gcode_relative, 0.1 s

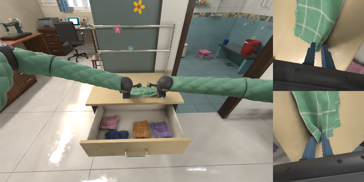R 774 -159 825, 56 2 -83, 83 2 56, 16. L 766 66 824, 57 1 -82, -82 -2 -57, 16. Base. Head 0 39. Camera 149 -1 1361, 77 0 -64, 0 -100 0

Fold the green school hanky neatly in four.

T1 G91 G1 X-2.8 Y-0.1 Z1.2 A0.1 B0.1 C0.0 S17.6
T2 G91 G1 X-2.1 Y0.0 Z1.0 A0.0 B0.0 C0.0 S18.0
